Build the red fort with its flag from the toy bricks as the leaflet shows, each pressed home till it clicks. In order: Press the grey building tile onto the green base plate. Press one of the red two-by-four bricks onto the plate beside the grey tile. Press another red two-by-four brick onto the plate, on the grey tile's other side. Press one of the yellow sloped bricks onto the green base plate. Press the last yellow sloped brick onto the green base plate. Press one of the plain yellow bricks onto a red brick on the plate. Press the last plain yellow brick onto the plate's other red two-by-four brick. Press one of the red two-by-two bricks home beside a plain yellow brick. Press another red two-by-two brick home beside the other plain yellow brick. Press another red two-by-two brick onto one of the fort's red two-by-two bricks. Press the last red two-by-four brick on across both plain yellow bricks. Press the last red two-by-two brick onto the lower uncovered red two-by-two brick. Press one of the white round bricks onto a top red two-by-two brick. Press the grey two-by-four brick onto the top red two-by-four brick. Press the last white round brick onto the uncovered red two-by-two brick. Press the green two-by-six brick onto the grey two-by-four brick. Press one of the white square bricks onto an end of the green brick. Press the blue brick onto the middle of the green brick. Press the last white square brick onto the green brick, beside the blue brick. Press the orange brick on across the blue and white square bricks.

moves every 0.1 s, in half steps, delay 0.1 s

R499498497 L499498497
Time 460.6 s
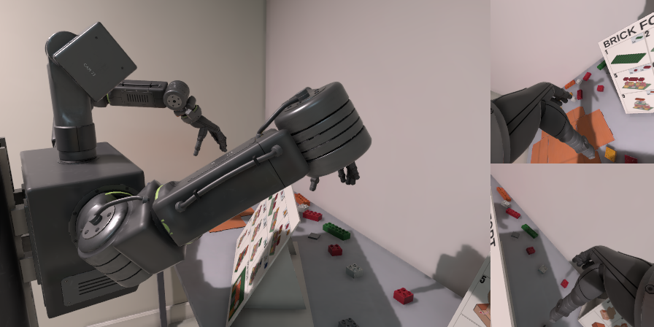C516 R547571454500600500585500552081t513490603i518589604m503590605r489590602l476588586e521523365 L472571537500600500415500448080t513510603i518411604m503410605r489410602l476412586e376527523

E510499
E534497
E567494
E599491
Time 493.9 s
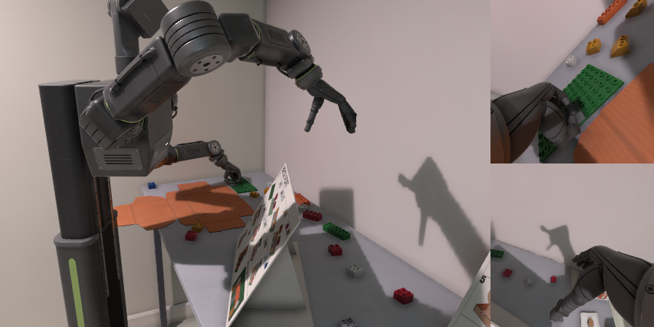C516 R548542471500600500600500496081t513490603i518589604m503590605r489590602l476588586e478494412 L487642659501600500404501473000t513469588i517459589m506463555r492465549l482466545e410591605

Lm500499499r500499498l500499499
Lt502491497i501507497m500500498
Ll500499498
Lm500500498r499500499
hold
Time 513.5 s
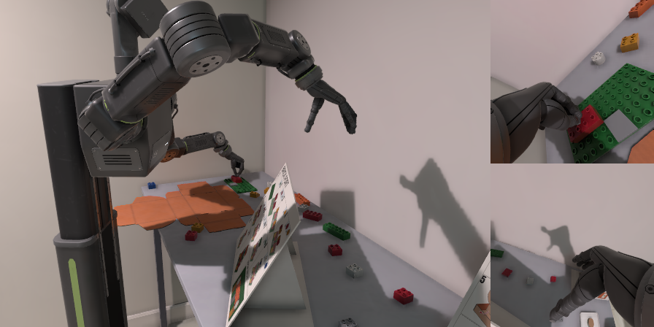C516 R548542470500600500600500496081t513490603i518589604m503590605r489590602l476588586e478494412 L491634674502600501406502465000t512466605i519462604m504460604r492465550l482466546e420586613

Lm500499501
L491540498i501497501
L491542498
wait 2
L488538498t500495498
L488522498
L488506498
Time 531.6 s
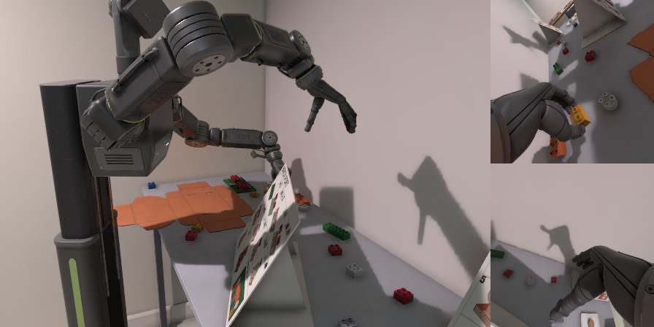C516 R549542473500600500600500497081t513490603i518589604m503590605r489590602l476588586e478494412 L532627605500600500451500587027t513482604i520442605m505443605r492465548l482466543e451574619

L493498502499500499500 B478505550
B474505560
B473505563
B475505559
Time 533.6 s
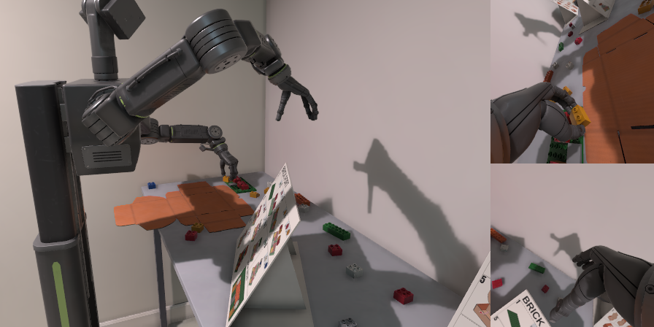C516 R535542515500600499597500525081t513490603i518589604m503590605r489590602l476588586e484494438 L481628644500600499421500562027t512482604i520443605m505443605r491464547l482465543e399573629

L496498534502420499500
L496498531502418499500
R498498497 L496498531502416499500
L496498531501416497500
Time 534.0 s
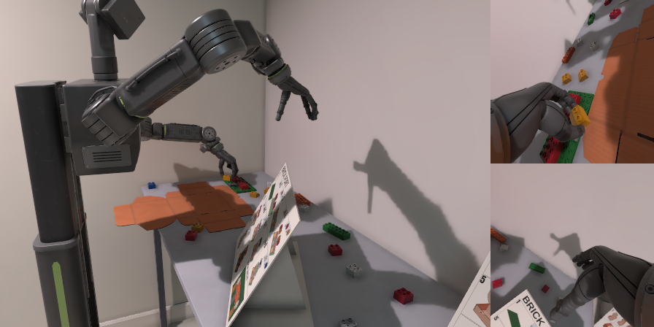C516 R535542515500600500597500525081t513490603i518589604m503590605r489590602l476588586e484494438 L481628650500600500402500522027t512482604i520443605m505443605r491464547l482465543e392570631

L498498530499416498500
L498496530499418498500
L499496532499416498500
L497498533502416499500
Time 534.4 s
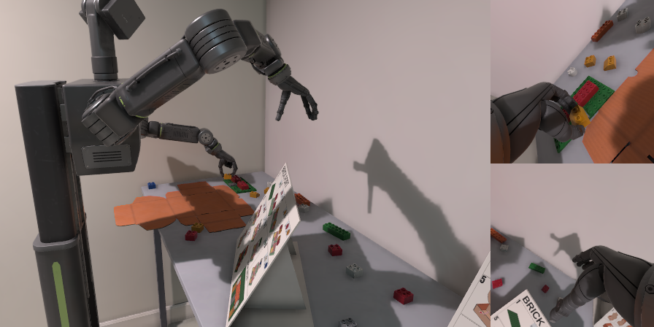C516 R535542515500600499597500525081t513490603i518589604m503590605r489590602l476588586e484494438 L480628656499600500403499475027t512482604i520443605m505443605r491464547l482465543e388568632

L497498533502416499500
L497498533502416499500
L497498533502414499500
L496500531500414500500e543542477
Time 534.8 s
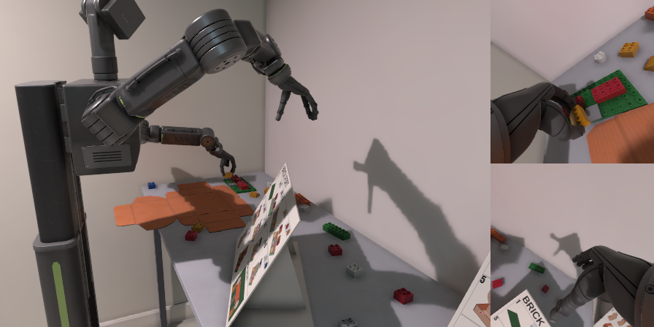C516 R535542515500600499597500525081t513490603i518589604m503590605r489590602l476588586e484494438 L480628661500600500425500434027t512482604i520443605m505443605r491464547l482465543e389573629

L496500531500414500500e553538478
L496502531501414502500e561534477
L496504531501416502500
L498506527501420502500
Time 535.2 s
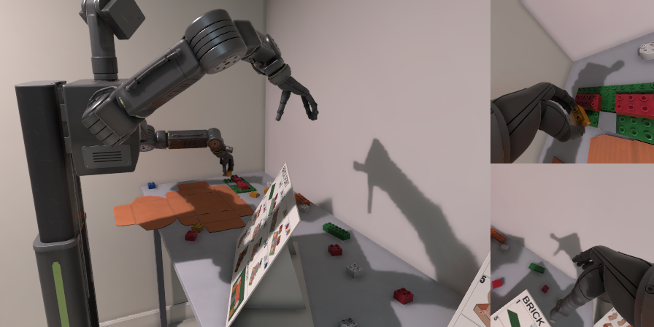C516 R535542515500600499597500525081t513490603i518589604m503590605r489590602l476588586e484494438 L480628667500600500463500407027t512482604i520443605m505443605r491464547l482465543e396579626

L501508521500428500500e568478509
L503512515500430500500e566424541
L496514519501428502500e575390554
L486518523501432502500e574404538
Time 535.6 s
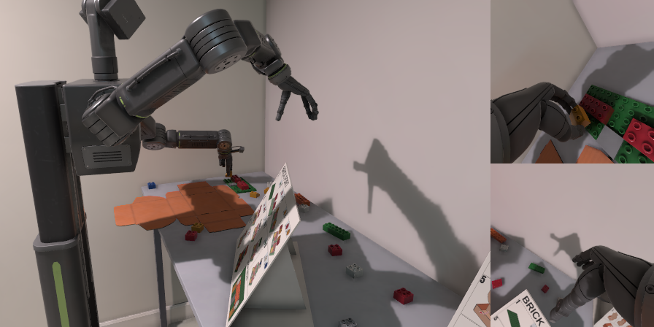C516 R535542515500600499597500525081t513490603i518589604m503590605r489590602l476588586e484494438 L481631670501600499503499400027t512482604i520443605m505443605r491464547l482465543e407578626

L484520522501444502500t502484496e564442514
L487518513501464502500e545476500
L493512504500480500500e527494494
L497504499500492500500
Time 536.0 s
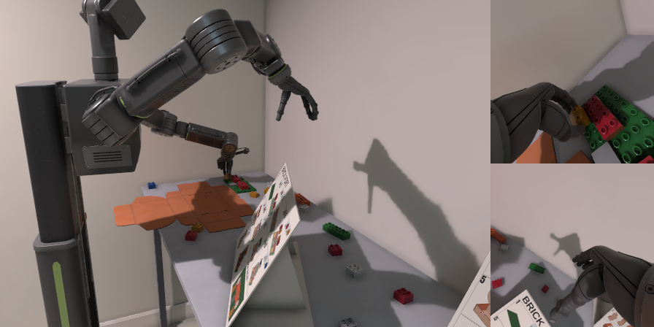C516 R535542515500600499597500525081t513490603i518589604m503590605r489590602l476588586e484494438 L480634674500600500532500405027t512482604i520443605m505443605r491464547l482465543e417566630

hold
hold
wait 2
L501504497503502501500
L502508499
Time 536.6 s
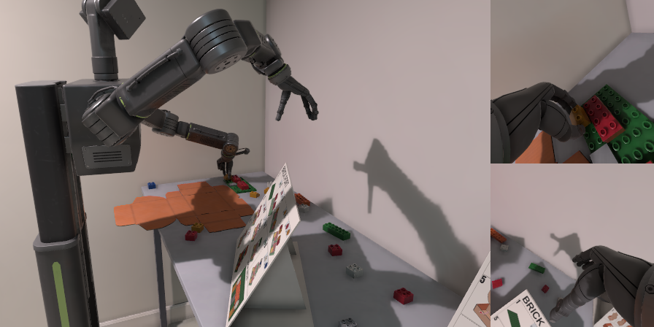C516 R535542515500600499597500525081t513490603i518589604m503590605r489590602l476588586e484494438 L479635674500600500534500406027t513482604i520443605m505443605r491464547l482465543e418565630

L503510501
L502508499502502499500
L502506499
L499506498
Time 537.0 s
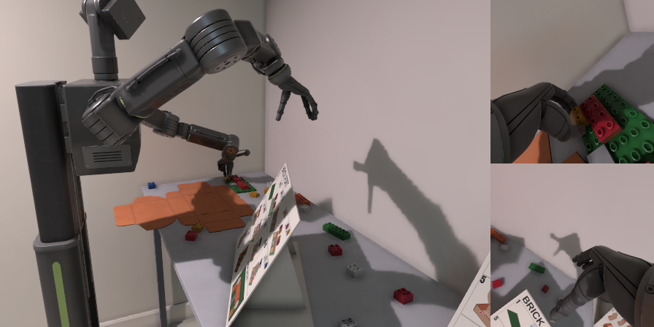C516 R535542515500600499597500525081t513490603i518589604m503590605r489590602l476588586e484494438 L480636674500600501533501406027t513482604i520443605m505443605r491464547l482465543e419566629

hold
L498504497
hold
hold
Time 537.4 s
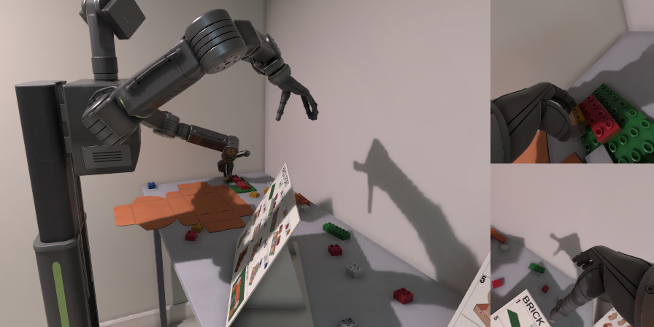C516 R535542515500600500597500525081t513490603i518589604m503590605r489590602l476588586e484494438 L480637674500600501533501406026t513482604i520443605m505443605r491464547l482465543e419567629

L499504498t501480495i499510498m500510497
L499506498t503468489i498516495m499516494l500500501
L499508498t504461483i498520493m499520491
L498512497t504460482i498520492
L498516497
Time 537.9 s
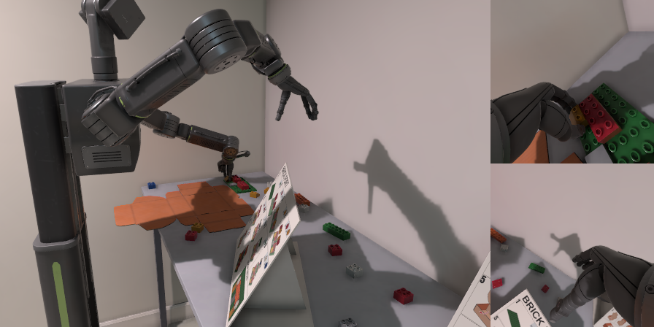C516 R535542515500600500597500525081t513490603i518589604m503590605r489590602l476588586e484494438 L480637674501600501533501406025t513481604i520443605m505443605r491464547l482465543e420567629

L499518498l500500499
L499520498
L499518498
hold
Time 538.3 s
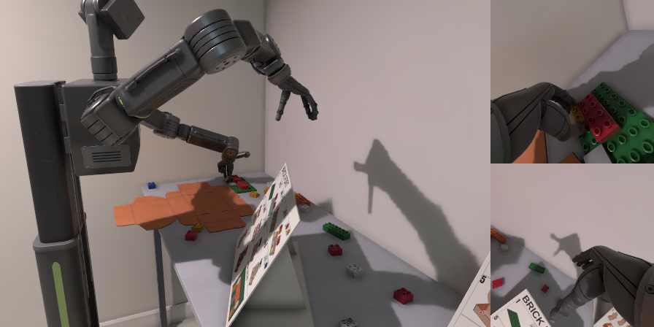C516 R534542515500600500597500525081t513490603i518589604m503590605r489590602l476588586e484494438 L480638674501600502533501406025t513481604i520443605m506443605r491464547l481465543e420568628

hold
hold
L499510498t503469488i498515495m499515494
L499504498t501489498i499505499m500505499
L499502498t500501500i500499500m500499500
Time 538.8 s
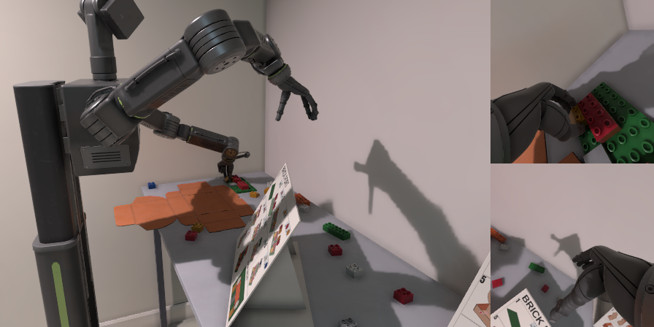C516 R534542515500600500597500525081t513490603i518589604m503590605r489590602l476588586e484494438 L480638674501600502533501406025t513481604i520443605m506443605r491464547l481465542e420568628

L499500498t500501500i500499500
L497498499t500502500i500498500m500499500
L498494497t500502500i500498500m500498500
L498474494500504500500t500506500i500495500m500495500r500501501l500500501
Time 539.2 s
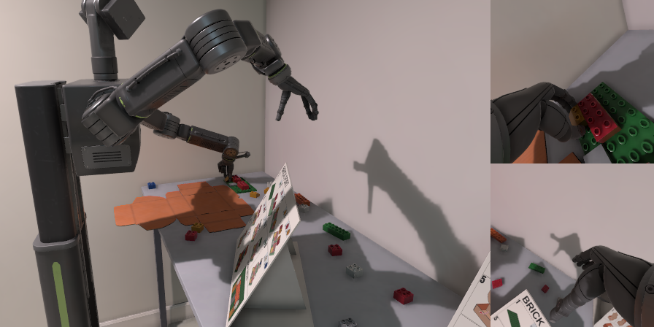C516 R535542515500600499597500525081t513490603i518589604m503590605r489590602l476588586e484494438 L480638674500600501533501406030t512483604i520441605m506441605r491464547l481465542e420568628

L502454489500512500500t500510500i500489500m500488500r500500503l501502502
L511448476500534500500t500508500i500491500m500490500r500501504l500501503
L520454464500556500500t500504500m500494500l501502504
L525470451500572500500r500503504l501501505e457470523
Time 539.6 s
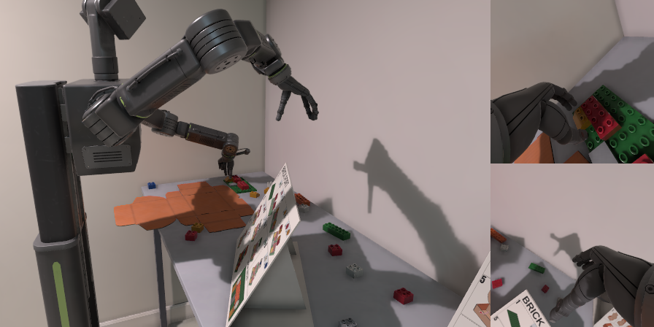C516 R535542515500600499597500525081t513490603i518589604m503590605r489590602l476588586e484494438 L481633673500600501527501404047t512491605i520432605m506431605r491464550l482467544e417565631

L531482445500580500500t500499500r500501504
L532490442500584500500r500501503
L533494441498584501500
L533496441498584501500r500500501l500500501
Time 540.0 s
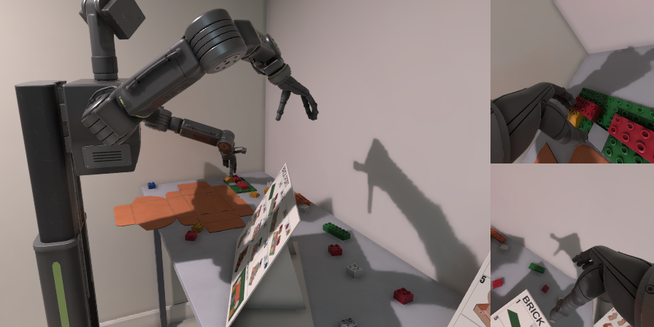C516 R535542515500600499597500525081t513490603i518589604m503590605r489590602l476588586e484494438 L486629665500600501485501401049t512492604i520430605m506430605r492466554l482468549e410561634

L533498441500584500500
L533498441499584498500
L533500441499586498500
L533500441499586498500
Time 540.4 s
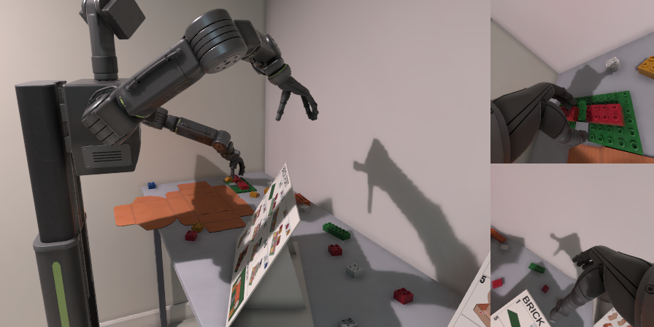C516 R535542515500600499597500525081t513490603i518589604m503590605r489590602l476588586e484494438 L492629656500600501441501419048t512491604i520430605m506430605r492466555l482468550e406558635

L534498442500584500500
L534498442500584500500
L534498442500584500500
L534498442499584498500
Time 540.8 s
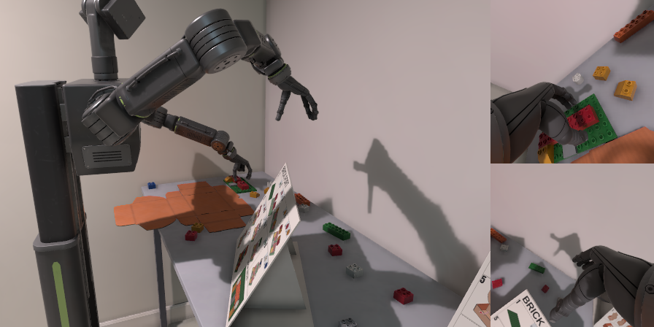C516 R535542515500600499597500525081t513490603i518589604m503590605r489590602l476588586e484494438 L497630646500600500410500455048t512491604i520430605m506430605r492466555l482468550e406557636

L534498442499584498500
L534498442499584498500
L536496441499584498500
L534498442499584498500
